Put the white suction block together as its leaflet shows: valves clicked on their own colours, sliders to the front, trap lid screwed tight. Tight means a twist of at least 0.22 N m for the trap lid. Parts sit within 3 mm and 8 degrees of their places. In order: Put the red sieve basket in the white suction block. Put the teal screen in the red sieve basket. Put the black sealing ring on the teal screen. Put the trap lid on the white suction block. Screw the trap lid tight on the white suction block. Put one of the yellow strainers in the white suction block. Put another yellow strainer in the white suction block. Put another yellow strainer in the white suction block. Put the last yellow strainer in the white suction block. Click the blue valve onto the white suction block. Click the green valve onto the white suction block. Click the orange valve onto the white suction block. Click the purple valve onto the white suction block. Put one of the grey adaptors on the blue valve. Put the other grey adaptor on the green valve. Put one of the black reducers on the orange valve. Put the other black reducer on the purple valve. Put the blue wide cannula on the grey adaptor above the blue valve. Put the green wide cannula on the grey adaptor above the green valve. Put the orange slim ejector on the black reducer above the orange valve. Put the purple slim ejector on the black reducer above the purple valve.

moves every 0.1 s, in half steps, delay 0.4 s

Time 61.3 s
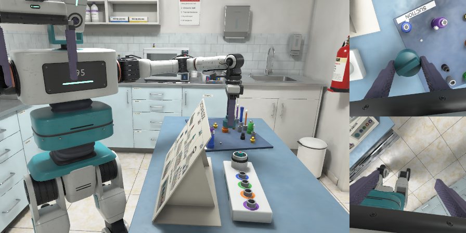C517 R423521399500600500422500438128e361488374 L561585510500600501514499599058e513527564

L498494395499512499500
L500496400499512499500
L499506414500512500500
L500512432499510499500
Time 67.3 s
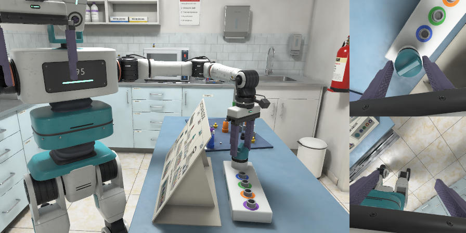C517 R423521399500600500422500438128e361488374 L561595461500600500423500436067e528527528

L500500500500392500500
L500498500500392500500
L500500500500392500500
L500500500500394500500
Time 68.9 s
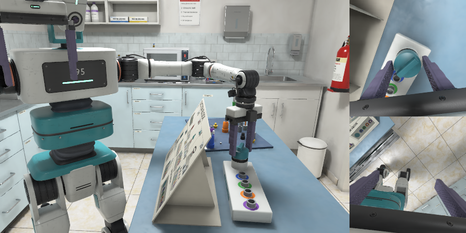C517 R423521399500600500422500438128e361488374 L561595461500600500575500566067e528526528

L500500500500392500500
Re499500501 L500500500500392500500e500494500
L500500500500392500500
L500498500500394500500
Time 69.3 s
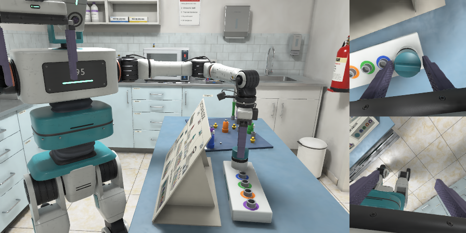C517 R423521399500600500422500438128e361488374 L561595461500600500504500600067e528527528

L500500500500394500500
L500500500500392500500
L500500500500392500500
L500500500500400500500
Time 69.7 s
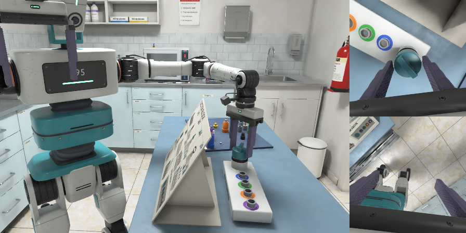C517 R423521399500600500422500438128e360488374 L561595461500600500430500571067e528526529

Re500500500 L500500500501438501500e500494497
hold
L499500499500498500500
L500500500500500500460
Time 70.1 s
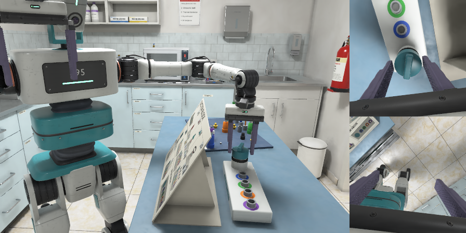C517 R423521399500600500422500438128e360488374 L561595461501600500400501499067e528527529

L501500501500500500460
L500500500500500500460
hold
L500500500500500500490
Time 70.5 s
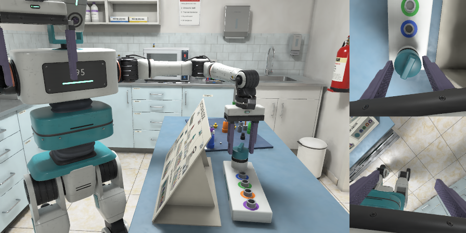C517 R423521399500600500422500438128e360488374 L561595461500600500401500490067e528526528

L500500500499500499490
L500500500500508500490
L500500500500546500500
L500500500500586500500
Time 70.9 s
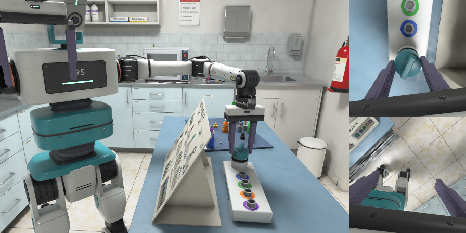C517 R423521399500600500422500438128e360488374 L561595461500600500401500490058e528526528

L500500500500604500500
L500500500500608500500
L500500500500608500500
L500500500500606500500
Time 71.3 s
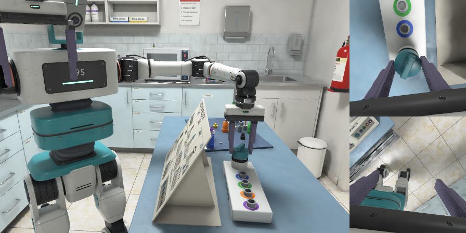C517 R423521399500600500422500438128e360488374 L561595461500600500403500523058e528526528

L500500500500606500500e501496501
L500500500500608500500
L500500500500608500500
L499500501500608500500
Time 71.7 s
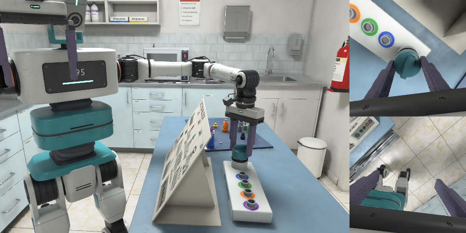C517 R423521399500600500422500438128e360488374 L561595461500600500450500587058e528527528

L499500501500608500500
L499500501500608500500
Re499500501 L500500503500608500500e500494503
L500500503500608500500
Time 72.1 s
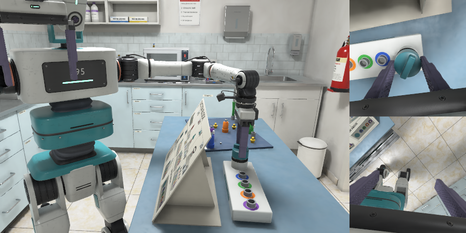C517 R423521399500600500422500438128e360487374 L561595461500600500529500596058e528527528

L500500503500606500500
L500500503500606500500
L500500503500608500500
L500500503500608500500
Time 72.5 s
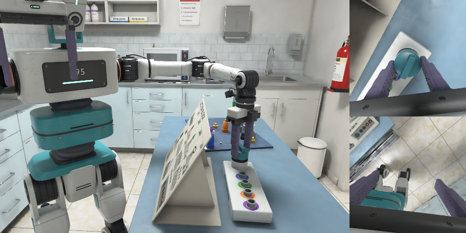C517 R423521399500600500422500438128e360487374 L561596461500600500590500544058e528526528

L500500503500608500500
Re499500501 L501500501500608500500e500494500
Re504506499 L501500501500606500500
L503500503500606500500
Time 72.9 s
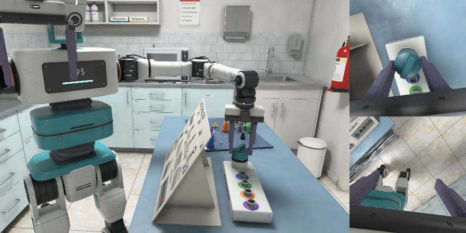C517 R423521399500600500422500438128e360487374 L561596461500600500593500465058e528527529

L503500503500608500500
L501500501500608500500
L501500501500608500500
L501500501500608500500
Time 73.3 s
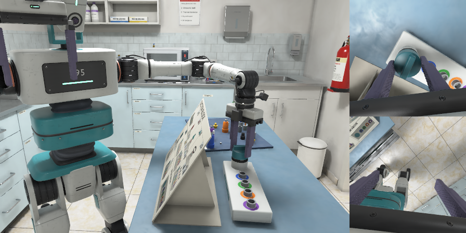C517 R423521399500600500422500438128e361488374 L560596461500600500538500408058e528527529

L501500501500606500500
L501500501500600500500e501496501
L503500500500562500500
L503500500500522500500
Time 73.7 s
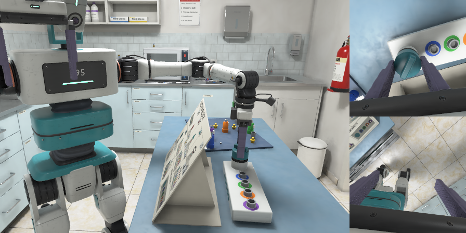C517 R423521399500600500422500438128e361488374 L560596461500600500458500409058e528527528

hold
hold
L501500501500498500514
L501500501500498500509
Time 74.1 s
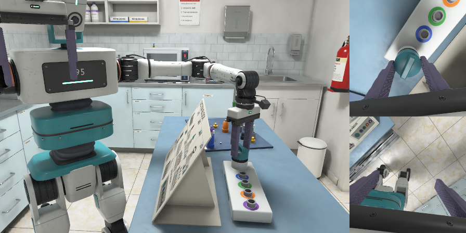C517 R422521399500600500422500438128e361488374 L560596461500600500421500439058e528527528

hold
hold
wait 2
L500500497499492499500
L500500497500456500500
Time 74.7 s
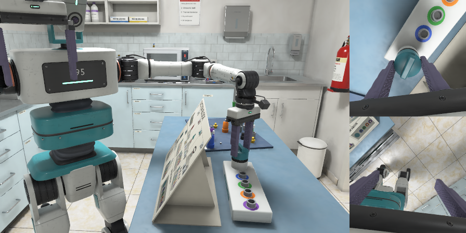C517 R423521399500600500422500438128e361488374 L561596461500600500421500439067e528527528

L500500500500416500500
L500500500500398500500
L500500500500394500500
L500500500500394500500e501496501
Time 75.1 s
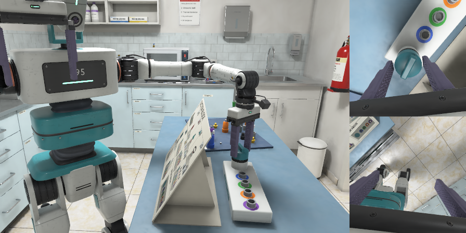C517 R423521399500600500422500438128e361488374 L561596461500600500431500428067e528527528

L500500500500396500500
L500500500500396500500
L500500500500394500500
L500500500500394500500
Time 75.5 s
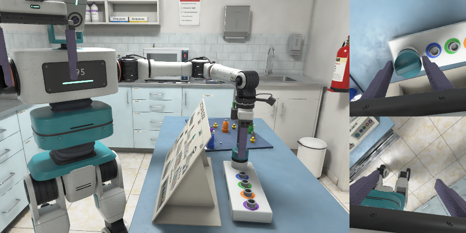C517 R423521399500600500422500438128e361488374 L561596461500600500502500400067e528527528

L500500500500394500500e501496501
L500500500500394500500
L500500500500396500500
L500500500500396500500
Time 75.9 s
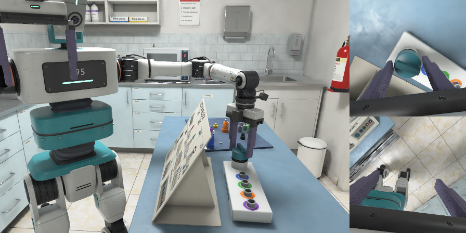C517 R423521399500600500422500438128e361488374 L561596461500600500573500432067e528527528

L500500500499394499500
L500500500499394499500
Re499500501 L500500500500396500500e499494501
L500500500500396500500
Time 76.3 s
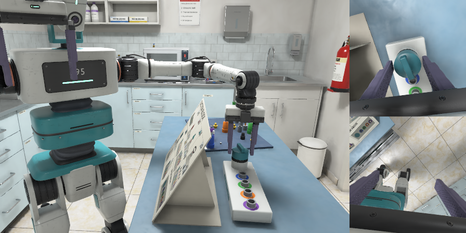C517 R423521399500600500422500438128e361488374 L561596461500600500600500505067e528527528

L500500500500402500500
L499502501500438500500
L500500500500478500500
L500500500
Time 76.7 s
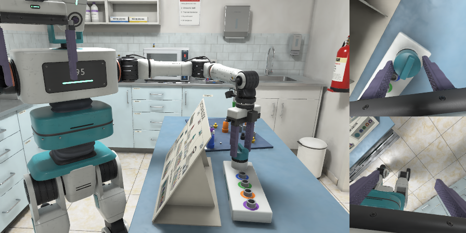C517 R423521399500600500422500438128e360488374 L561596461500600500566500575067e528527528

L500500500500500500460
L500500500500500500460
L500500500500502500460
hold
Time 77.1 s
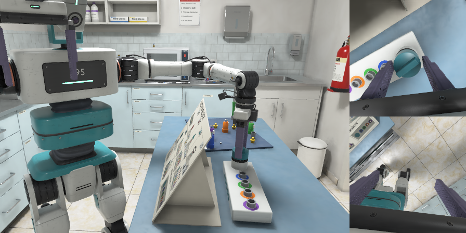C517 R423521399500600500422500438128e360488374 L561596461500600500542500591067e528527528

L501500501500500500490
L501500501500500500490
L501500501500506500490
L501500501500540500500
L501500501500578500500
L500500503500596500500
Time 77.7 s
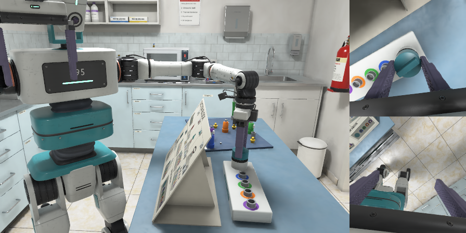C517 R422521399500600500422500438128e360488374 L561596461500600500543500590058e528527528

L500500503500598500500
L501500501500598500500e501496501
L501500501500600500500
L501500501500600500500
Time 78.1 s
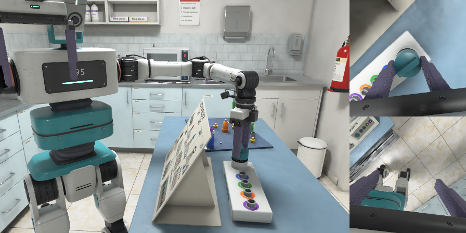C517 R423521399500600500422500438128e360488374 L561596461500600500574500567058e528527528

L501500501500598500500
L501500501500598500500
L501500501500598500500
L501500501500600500500
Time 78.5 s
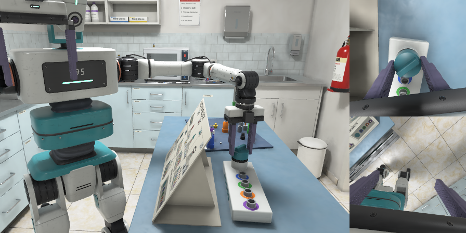C517 R422521399500600500422500438128e360487374 L561596461500600500600500499058e528527528

L501500501500600500500e501494501
L501500501500598500500
L501500501500598500500
L501500501500598500500
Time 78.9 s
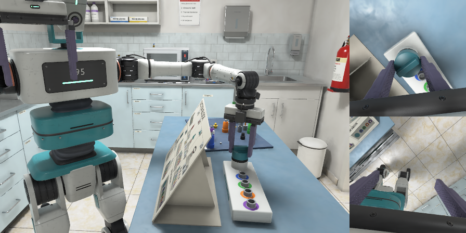C517 R423521399500600500422500438128e360488374 L561596461500600500573500432058e528528528

L501500501500598500500
L501500501500598500500
L501500501500590500500
L501500501500556500500
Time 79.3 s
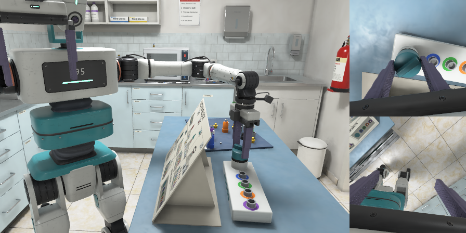C517 R423521399500600500422500438128e360487374 L561596461500600500507500400058e528527528

hold
L501500501500506500500
hold
hold
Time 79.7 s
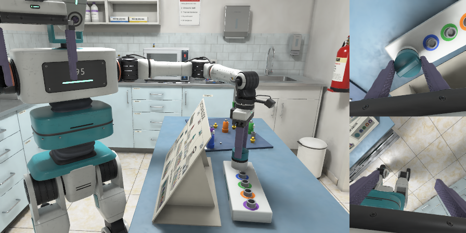C517 R423521399500600500422500438128e360487374 L561596461500600500443500418058e528528528

L500500503500504500514
L500500503500504500509
hold
L500500503500502500500
L499496499
L500476497
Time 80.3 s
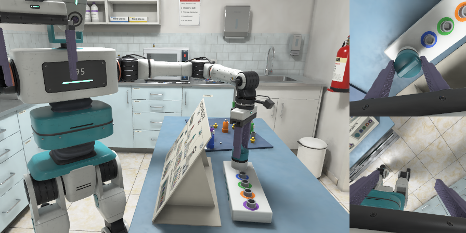C517 R423521399500600500422500438128e360487374 L561596461500600500440500420058e528528528

L500450500
L497428514500496500500e497474511
L493418534500488500500e495474527
L488440563500478500500e486484556
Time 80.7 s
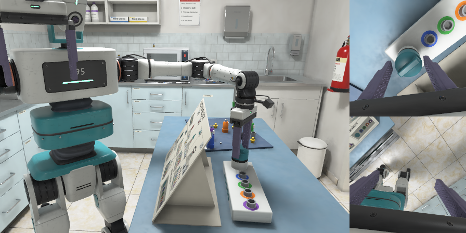C517 R423521399500600500422500438128e360487374 L561594461500600500440500420072e528527529

L485472590501470501463
L483498603501466501500
L483514603501466501500
L483520603501466501500
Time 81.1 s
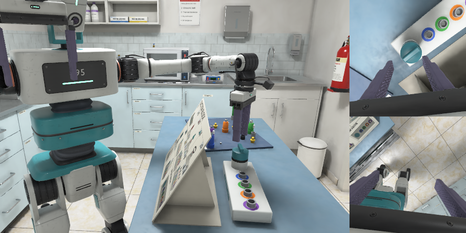C517 R422521399500600500422500438128e361488374 L559579468501600499447500415067e526522536

L485520604501466501500
L487522604501466501500
L489520603500466500500
L492520603500464500500
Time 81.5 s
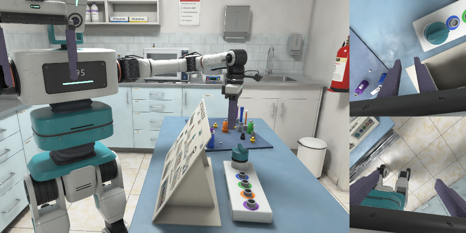C517 R423521399500600500422500438128e361488374 L556581491501600500471500404030e518525555

L493520604501464501500
L496520605501466501500
L499520605501466501500e445512543
L500520603500466500500e445514537
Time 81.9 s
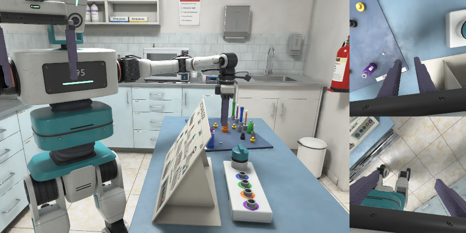C517 R423521399500600500422500438128e361488374 L553585514501600500497500400030e506528572

L503520603500466500500e448514532
L509520604500466500500
L512522604501466501500
L513520602503466500500
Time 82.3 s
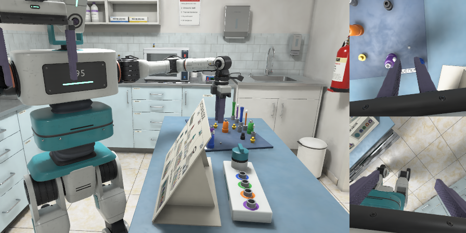C517 R423521399500600500422500438128e361488374 L552590537500600500523500403030e493531582

L514520604501466499500
L514520604501466499500e483504508
L515522598501468499500e494512503
L512522581501472499500
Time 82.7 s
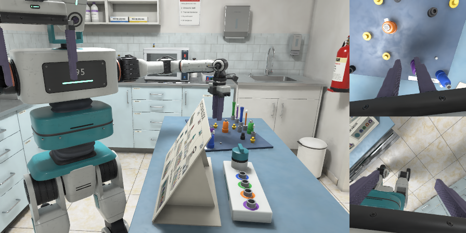C517 R423521399500600500422500438128e360488374 L554594559500600500548500412030e484531586

L509524563501478499500
L507526540501486499500
L503528521
L502518509501498499500
